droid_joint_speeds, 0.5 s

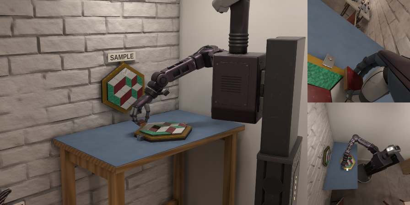R joints 99 52 -118 106 90 -32 -1, 500 -133 67, 1 0 -100, 60 80 0, 32, tips 13 17 105, 20 61 106, 6 61 105, -8 33 51, -18 33 45. Torso joints 647. Base. Camera -275 1256 494, 45 -87 -21, -89 -46 0

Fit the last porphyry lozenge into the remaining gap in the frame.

[-0.19, 0.35, 0.20, -0.02, 0.63, -0.28, -1.27, 0.79, 0.000, 0.000, 0.000, 0.000, 0.000, 0.000, 0.000, 0.000, 0.000, 0.000, 0.000, 0.000, 0.000, 0.000, 0.000, 0.000, 0.000, 0.000, 0.000]
